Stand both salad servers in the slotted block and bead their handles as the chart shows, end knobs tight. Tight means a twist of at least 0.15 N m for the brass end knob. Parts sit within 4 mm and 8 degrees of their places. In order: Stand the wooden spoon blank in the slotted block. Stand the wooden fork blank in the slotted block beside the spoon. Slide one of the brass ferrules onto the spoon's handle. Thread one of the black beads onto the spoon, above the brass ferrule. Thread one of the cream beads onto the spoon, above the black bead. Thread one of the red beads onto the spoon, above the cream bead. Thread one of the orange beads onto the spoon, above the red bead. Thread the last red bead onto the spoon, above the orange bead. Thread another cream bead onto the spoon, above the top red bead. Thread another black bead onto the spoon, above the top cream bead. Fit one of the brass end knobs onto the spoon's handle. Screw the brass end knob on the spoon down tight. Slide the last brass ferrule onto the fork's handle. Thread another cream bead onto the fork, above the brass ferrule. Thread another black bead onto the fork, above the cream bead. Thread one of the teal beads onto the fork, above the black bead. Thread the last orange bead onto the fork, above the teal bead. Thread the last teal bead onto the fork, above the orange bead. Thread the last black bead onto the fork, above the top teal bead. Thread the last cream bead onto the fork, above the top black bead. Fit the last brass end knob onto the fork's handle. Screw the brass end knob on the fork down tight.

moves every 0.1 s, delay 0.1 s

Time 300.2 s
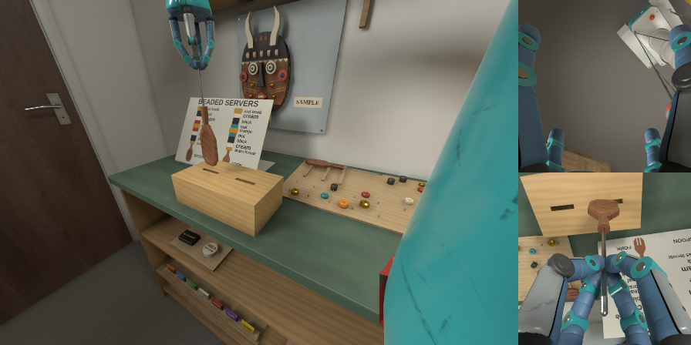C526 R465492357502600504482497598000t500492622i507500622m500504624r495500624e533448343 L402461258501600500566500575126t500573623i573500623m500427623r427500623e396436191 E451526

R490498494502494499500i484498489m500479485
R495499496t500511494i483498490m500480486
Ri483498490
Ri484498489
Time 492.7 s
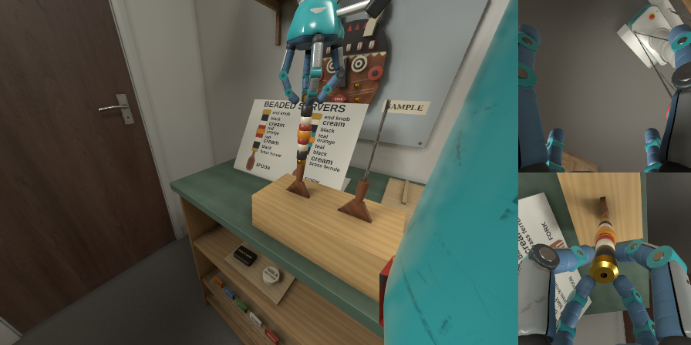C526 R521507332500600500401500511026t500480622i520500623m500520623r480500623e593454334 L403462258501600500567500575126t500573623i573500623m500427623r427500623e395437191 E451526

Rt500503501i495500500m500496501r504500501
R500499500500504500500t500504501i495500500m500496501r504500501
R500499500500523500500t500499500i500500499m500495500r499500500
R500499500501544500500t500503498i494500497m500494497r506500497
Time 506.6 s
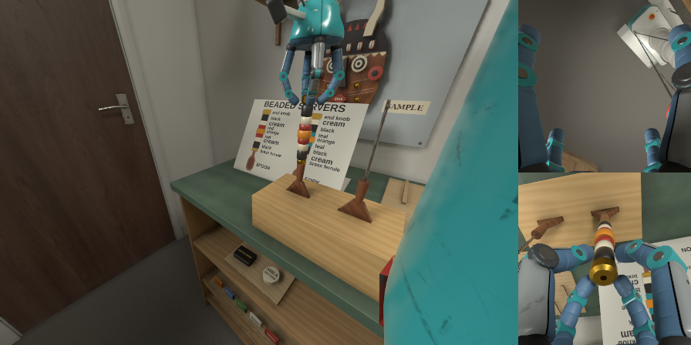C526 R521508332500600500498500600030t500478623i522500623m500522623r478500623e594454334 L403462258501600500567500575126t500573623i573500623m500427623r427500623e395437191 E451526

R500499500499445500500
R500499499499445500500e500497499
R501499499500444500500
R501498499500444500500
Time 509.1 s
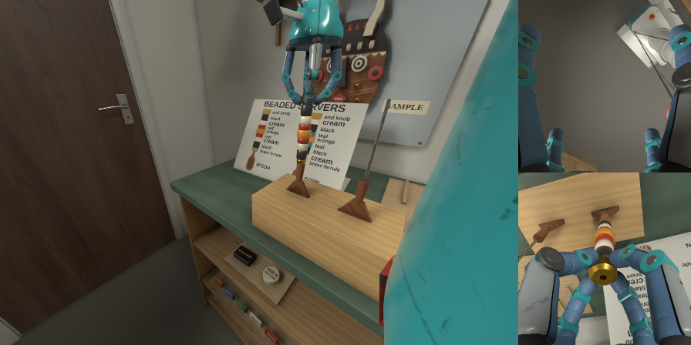C526 R521508332501600500534500594018t500484622i515500622m500515622r484500622e593454334 L403462258501600500567500575126t500573623i573500623m500427623r427500623e395436191 E451526

R501498499501554501500
R501498499501554501500
R501498499501553500500
R500498499501553500500
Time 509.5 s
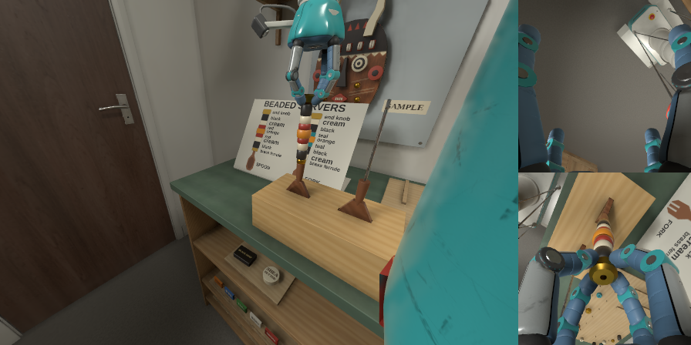C526 R521508332500600500586500550018t500484622i515500622m500515622r484500622e594454333 L403462258501600500567500575126t500573623i573500623m500427623r427500623e395436191 E451526

R500498500501554500500
R500498500501553500500
R501498499501553500500e500496499
R501499499501553500500
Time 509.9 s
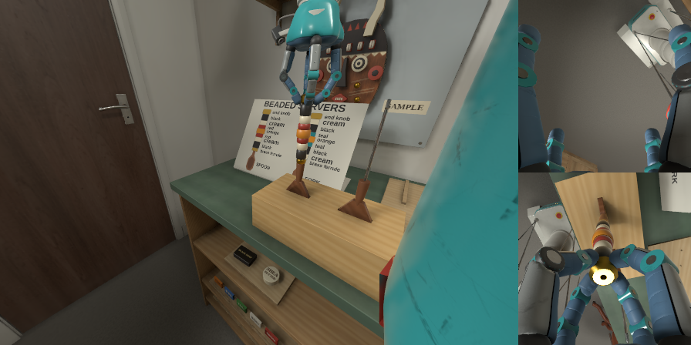C526 R521508333501600500594499465017t500484622i515500622m500515622r484500622e593454334 L403462258501600500567500575126t500573623i573500623m500427623r427500623e395436191 E451526

R500498499501550501500
R501498499500532500500
R501498500500512500500
hold
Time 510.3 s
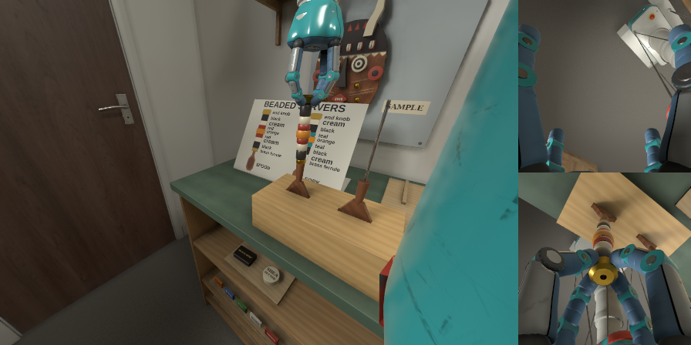C526 R521508332500600500560500420018t500484622i515500622m500515622r484500622e593453333 L403462258501600500567500575126t500573623i573500623m500427623r427500623e395437191 E451526

hold
Rt500510495i486499493m500486493r514499492
Rt500503499i495500498m500495498r505500498
Rt500499500i501500500m500501500r499500500
R500498499500497500500t500498500i502500500m500502500r498500500
R500498499500482500500t500497500i503500500m500503500r497500500
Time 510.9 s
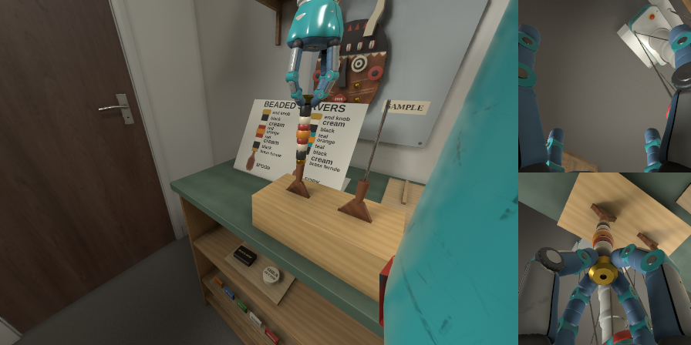C526 R521508333500600500559500419020t500482623i516500623m500516623r483500622e593453333 L403462258501600500567500575126t500573623i573500623m500427623r427500623e395437191 E451526

R501499499499465500500
R501499499499457500500
R501499499500456500500i502500500m500502500
R501499499500455500500m500502500r499500500
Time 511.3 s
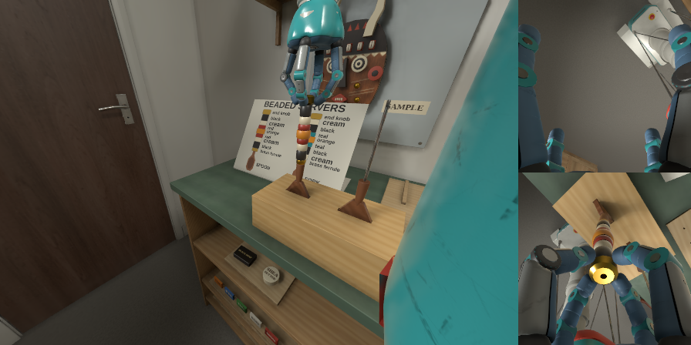C526 R521508332500600500587500451025t500480623i519500623m500518623r480500622e593453334 L403462258501600500567500575126t500573623i573500623m500427623r427500623e395437191 E451526

R500499500499455500500i502500500m500502500
R500499500499456500500t500499500i502500500m500502500r498500500
R501499500500459500500m500502500
R501499499500474500500r499500501
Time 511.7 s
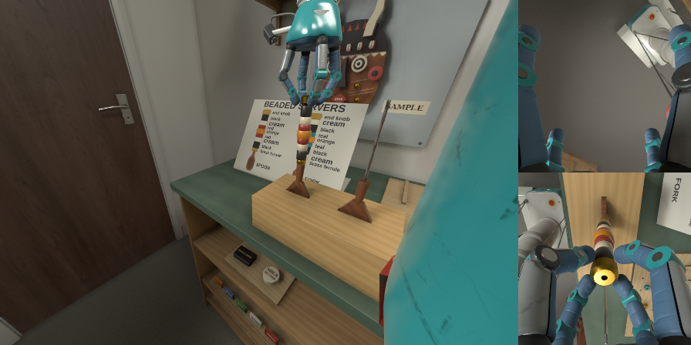C526 R521508332500600500599500516027t500479623i521500623m500520623r479500622e593454334 L403462258501600500567500575126t500573623i573500623m500427623r427500623e395437191 E451526

R501498499500490500500t500499501
hold
hold
R500499500500501500500t500504500i497500501m500497501r505500500
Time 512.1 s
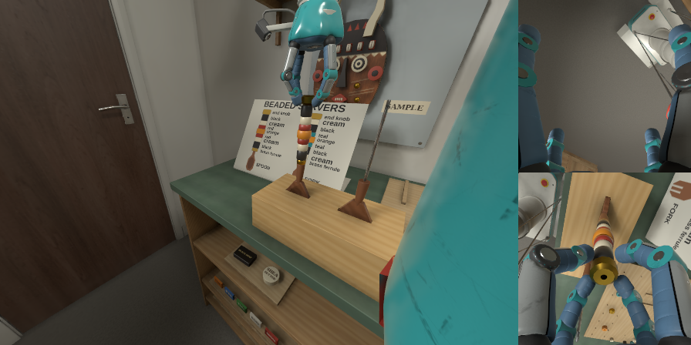C526 R521508332500600500592500539030t500478623i521500623m500522623r478500623e593454334 L403462258501600500567500575126t500573623i573500623m500427623r427500623e395437191 E451526

Rt500506500i496500501m500496501r506500500
Ri496500500m500496500
R501499499500503500500t500506500i494500500m500494500r506500500
R501499499500520500500t500502500i494500500m500494500r502500500
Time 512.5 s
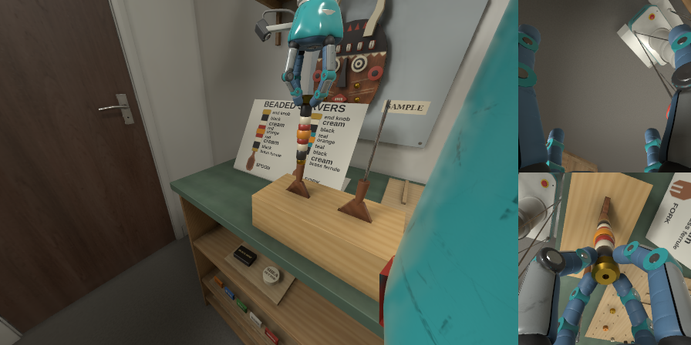C526 R521508333501600500593499538023t500483624i519500624m500519624r482500624e593454334 L403462258501600500567500575126t500573623i573500623m500427623r427500623e395437191 E451526

R501499499501535500500t500504498i494500497m500494497r507500497
R500499500501526500500t500511494i485500491m500484491r516500491
R500499500500510500500t500517490i477500486m500476485r525500485
Rt500517490i477500486m500475485r526500484
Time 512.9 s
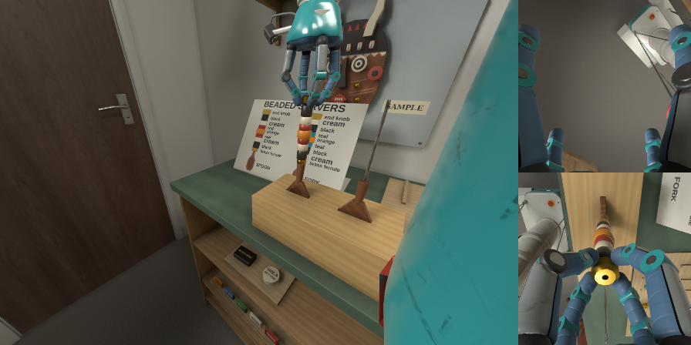C526 R521508332501600500600499505020t500484623i517500623m500518624r483500624e593454334 L403462258501600500567500575126t500573623i573500623m500427623r427500623e395437191 E451526

R501498499m500476486r525500485
R501498499500503501500r524500485
R501498499500519501500m500477486
R501498499501534500500
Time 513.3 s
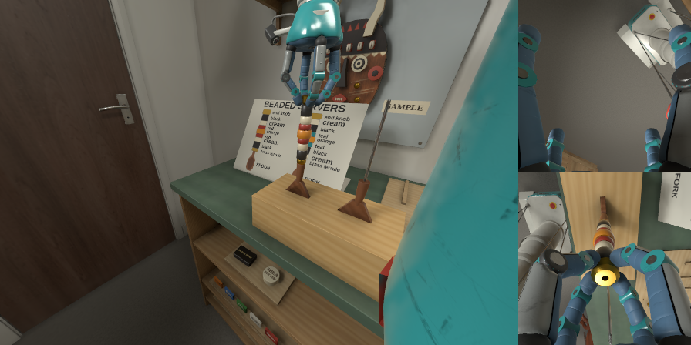C526 R521508332500600500600500501018t500485623i516500623m500517623r484500623e594454334 L403462258501600500567500575126t500573623i573500623m500427623r427500623e395437191 E451526

R500498499501526500500
R500498499500510500500
R500498500500502500500
R501498500
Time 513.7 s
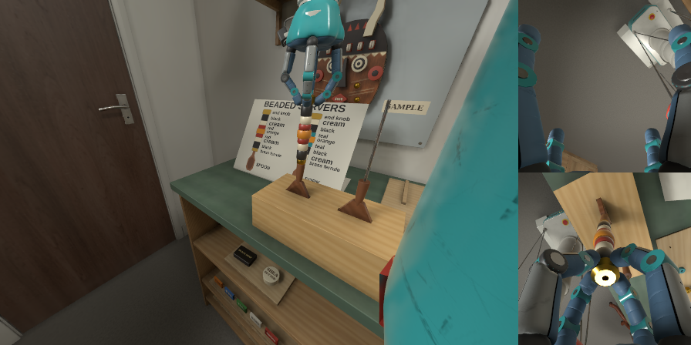C526 R521508332500600500595500468018t500485623i516500623m500517623r484500623e594454334 L403462258501600500567500575126t500573623i573500623m500427623r427500623e395437191 E451526

R501498499500503500500
R501498499500520500500
R501498499501535500500
R500498499501527500500
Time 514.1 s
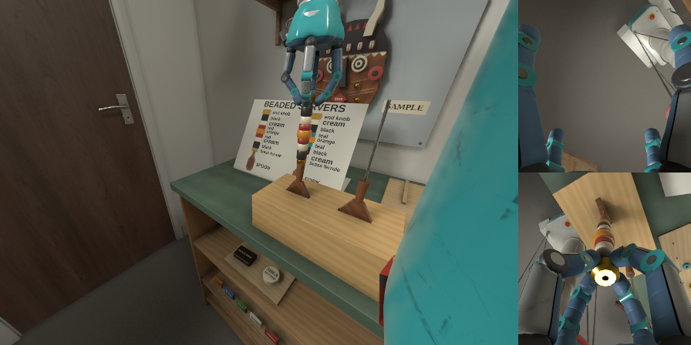C526 R521508332500600500590500457018t500485623i516500623m500517623r485500623e594454334 L403462258501600500567500575126t500573623i573500623m500427623r427500623e395437191 E451526

hold
R500498500500502500500
hold
hold
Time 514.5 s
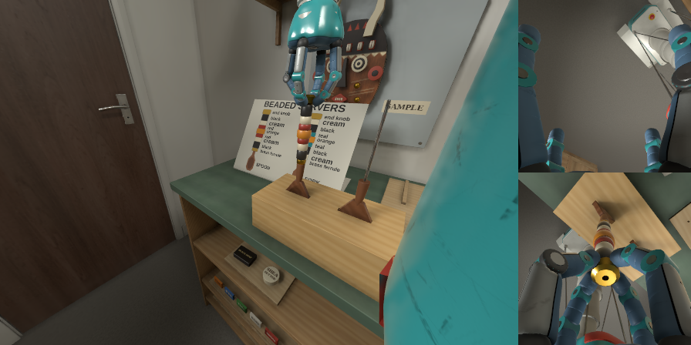C526 R521508332500600500577500436018t500485623i516500623m500517623r485500623e593454334 L403462258501600500567500575126t500573623i573500623m500427623r427500623e395437191 E451526

R501498499500520500500
R501498499500537500500
R501498499500528500500
hold
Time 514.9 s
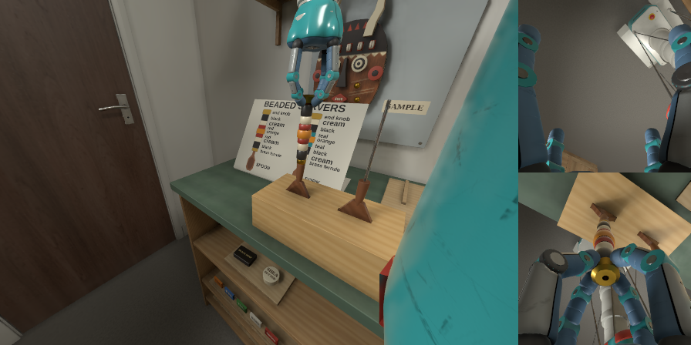C526 R521508332501600500551499414018t500485623i516500623m500516623r485500623e593454334 L403462258501600500567500575126t500573623i573500623m500427623r427500623e395437191 E451526

hold
hold
R500498499501520500500
R500498499501537500500
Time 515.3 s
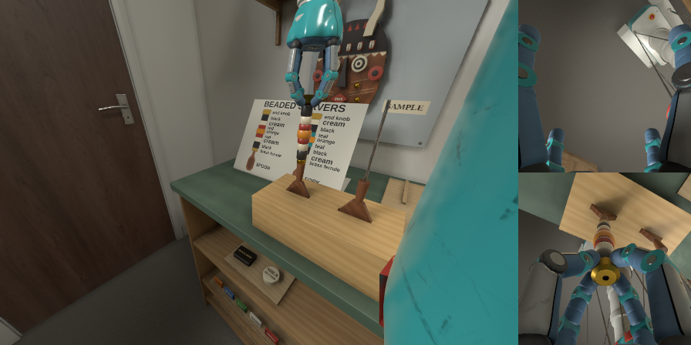C526 R521508332501600500547499412018t500485623i516500623m500516623r485500623e593454334 L403462258501600500567500575126t500573623i573500623m500427623r427500623e395437191 E451526

R500498499501528500500
R501498499500511500500
hold
hold
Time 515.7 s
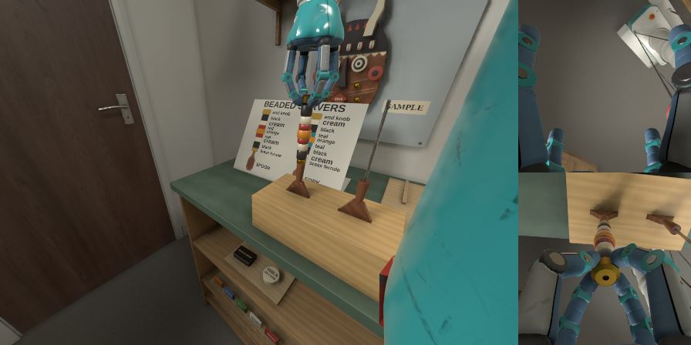C526 R521508332501600500517500401017t500485623i516500623m500516623r485500623e593454334 L403462258501600500567500575126t500573623i573500623m500427623r427500623e395437191 E451526

R500498500500520500500
R500498500501537500500
R500498499501529500500
hold
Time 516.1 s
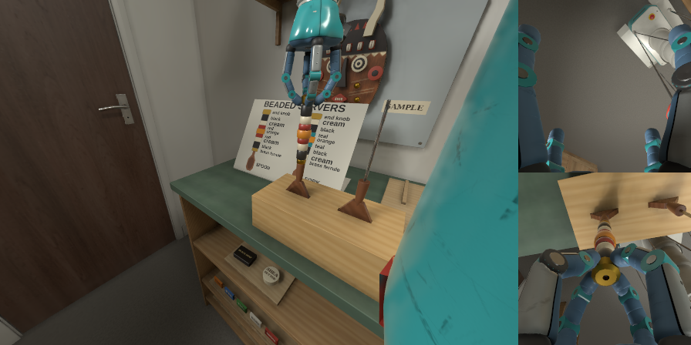C526 R521508333501600500485500401017t500485623i516500623m500516622r485500623e593454334 L403462258501600500567500575126t500573623i573500623m500427623r427500623e395437191 E451526

hold
hold
R501498499500521501500
R501498499500538501500
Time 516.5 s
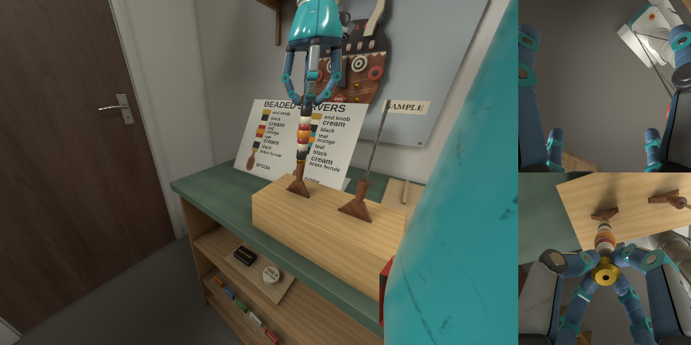C526 R521508332501600500478500403017t500485623i516500623m500516622r485500623e593454334 L403462258501600500567500575126t500573623i573500623m500427623r427500623e395437191 E451526

R501498499500528500500
R500498499500511500500
hold
hold
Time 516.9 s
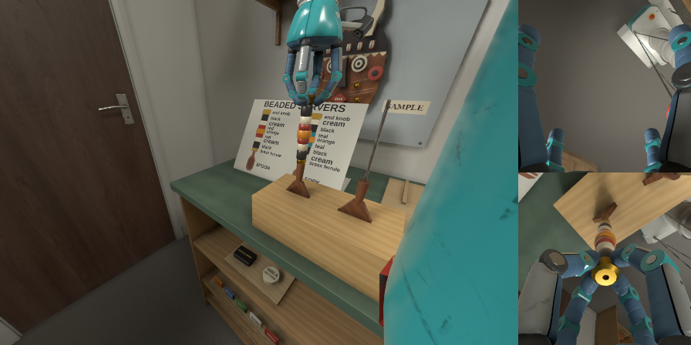C526 R521508332500600500447500415017t500485623i516500623m500516622r485500622e594454334 L403462258501600500567500575126t500573623i573500623m500427623r427500623e395437191 E451526

R500498499501521500500
R500498499501537500500
R500498499500528500500
R501498500500512500500
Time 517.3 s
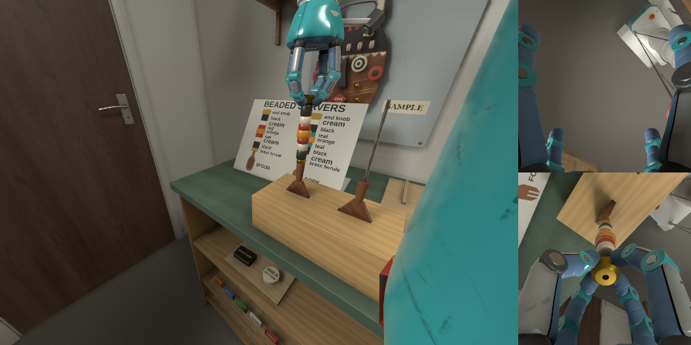C526 R521508332500600500424500435017t500485623i516500623m500516622r485500623e593454334 L403462258501600500567500575126t500573623i573500623m500427623r427500623e395437191 E451526

hold
R500498499
hold
R500498499500504500500
R500498499500519500500
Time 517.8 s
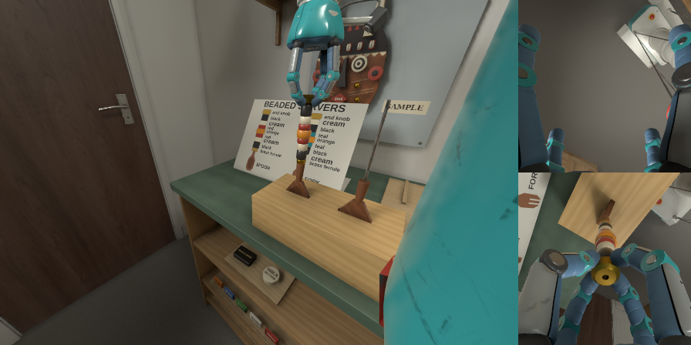C526 R521508332500600500421500439017t500485623i516500623m500516622r485500623e593454334 L403462258501600500567500575126t500573623i573500623m500427623r427500623e395437191 E451526

R500498499500532500500
R500498499501525500500
hold
R500498499500503500500
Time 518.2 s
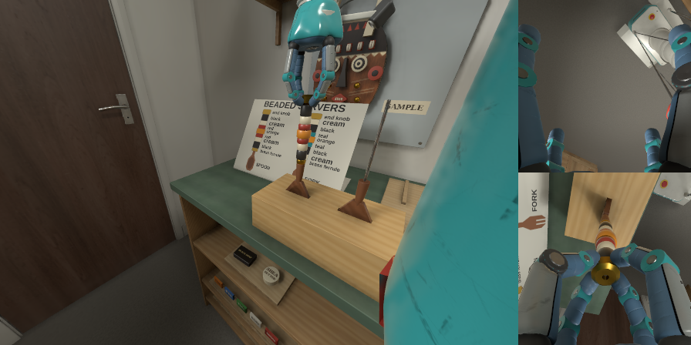C526 R521508332501600500406501465017t500485623i516500623m500516622r485500623e593454334 L403462258501600500567500575126t500573623i573500623m500427623r427500623e395437191 E451526

hold
Rt500512493i482500490m499483491r518500490
Rt500504498i494500497m500494497r506500497
Rt500499500i501500500m500501500r499500500
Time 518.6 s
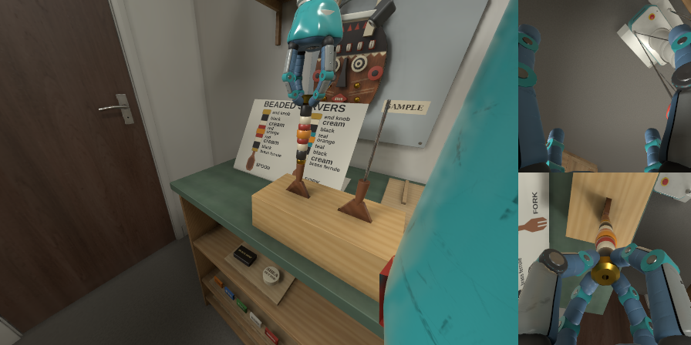C526 R521508332501600500406501467018t500485623i516500623m500516622r485500623e593454334 L403462258501600500567500575126t500573623i573500623m500427623r427500623e395437191 E451526

Rt500498500i502500500m500502500r498500500
R501499499500498500500t500497500i503500500m500503500r497500500
R501499500500480500500t500497500i503500500m500504500r497500500
R501498500500460500500
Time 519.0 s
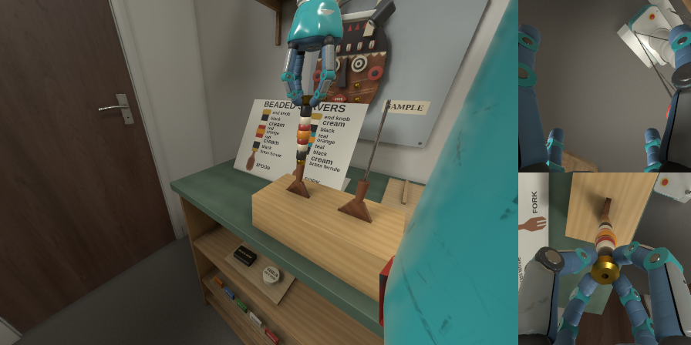C526 R521508332501600500410501456025t500481623i520500623m500519623r482500623e593454334 L403462258501600500567500575126t500573623i573500623m500427623r427500623e395437191 E451526

R501498499499451500500t500498500i502500500m500502500r497500500
R501499499499450500500t500498500
R501499500499449500500r498500500
R501499500500449500500m500501500
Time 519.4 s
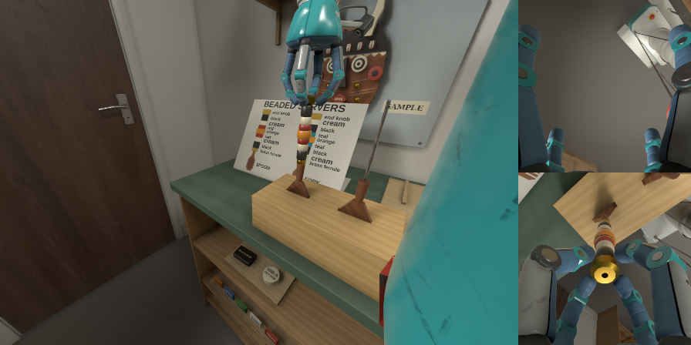C526 R521508333501600500464500407029t500478623i522500623m500521623r479500623e593455334 L403462258501600500567500575126t500573623i573500623m500427623r427500623e395437191 E451526

R500499499500449500500r499500500
R500499499500449500500
R501499499499449500500
R501499499499453500500
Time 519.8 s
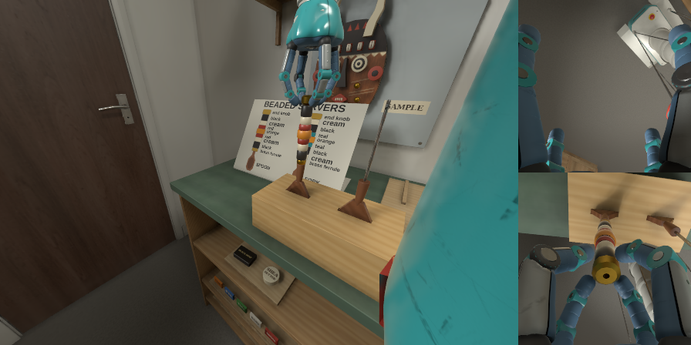C526 R521508332500600500538500408030t500478623i522500623m500522623r478500623e593455334 L403462258501600500567500575126t500573623i573500623m500427623r427500623e395437191 E451526

R501499500500470500500
hold
hold
R500498499
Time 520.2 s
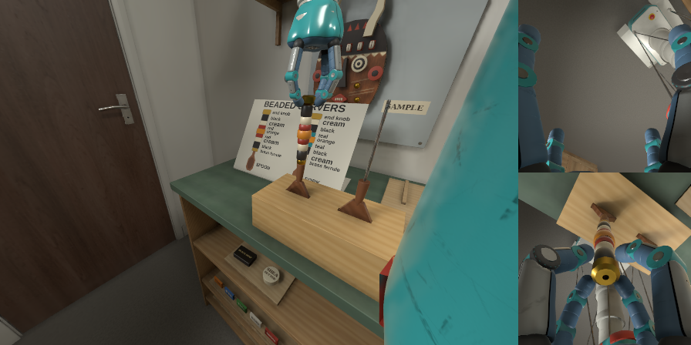C526 R521508332500600500561500421031t500478623i522500623m500522623r478500623e594455334 L403462258501600500567500575126t500573623i573500623m500427623r427500623e395437191 E451526

Rt500505500i496500500m500497500r504500500
Ri495500500m500496500r505500500
Rt500505500i495500500
Rt500505500i495500500m500496500r505500500
R501499500500503500500t500505500i495500500m500496500r505500500
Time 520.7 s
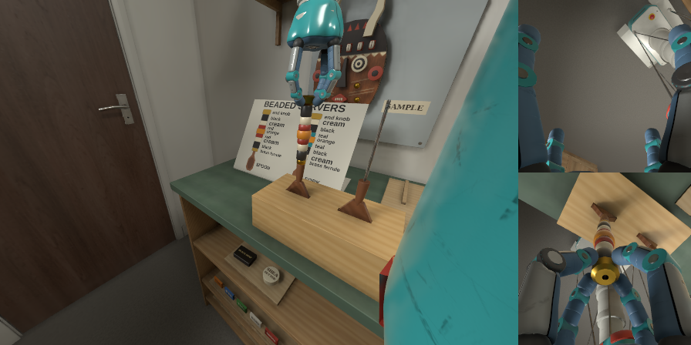C526 R521508332500600500561500421022t500483623i518500623m500519623r482500623e593455334 L403462258501600500567500575126t500573623i573500623m500427623r427500623e395437191 E451526

R501499500500520500500t500501500i499500500m500498500r501500500e499497499
R501499499500535500500t500506496i490500495m500491496r510500495
R500499499500526500500t500512492i481500489m500482490r518500489
R501499499500510500500t500517489i475500484m500476485r525500484
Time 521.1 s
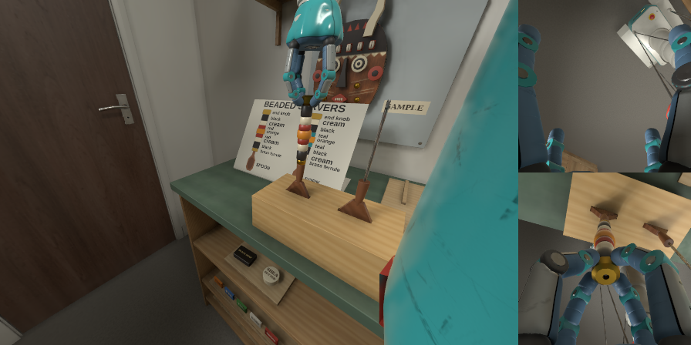C526 R521508332501600500531500405019t500485623i516500623m500518623r484500623e593454334 L403462258501600500567500575126t500573623i573500623m500427623r427500623e395437191 E451526

Rt500516491m500477486r523500486
R500498499
R500498499500504500500
R500498500501520500500
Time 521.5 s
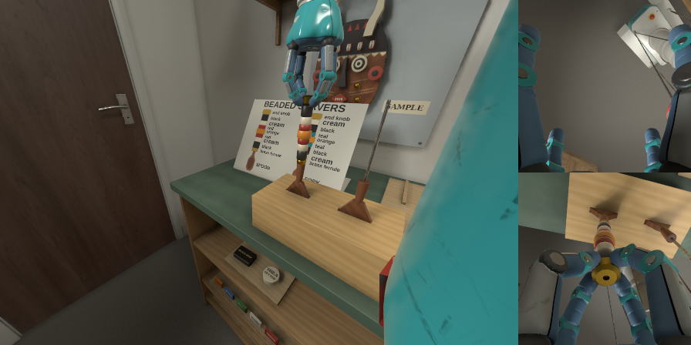C526 R521508332501600500529500404018t500486622i516500623m500517622r484500623e593454334 L403462258501600500567500575126t500573623i573500623m500427623r427500623e395437191 E451526

R500498500501535500500
R500498499500527501500
R500498498500512501500
R500498497500503500500t500511493i478501486r523501486
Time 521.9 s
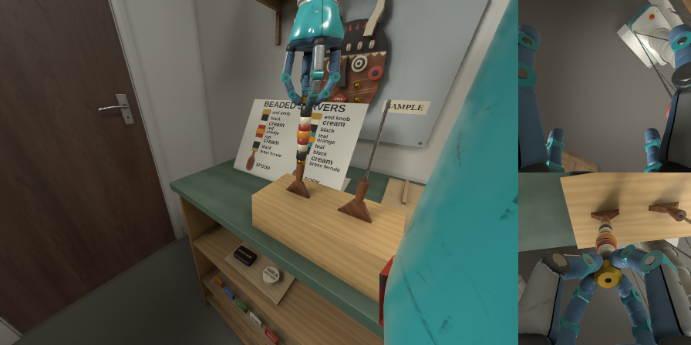C526 R521508333500600500495500400018t500489621i515500622m500520623r485500622e593454334 L403462258501600500567500575126t500573623i573500623m500427623r427500623e395437191 E451526

hold
R500498498t500511494i478501486r523501486
R500498499i478502486m500474485r522502486
R501498500t500510494i478502486r522502486
Ri478502486r522502486
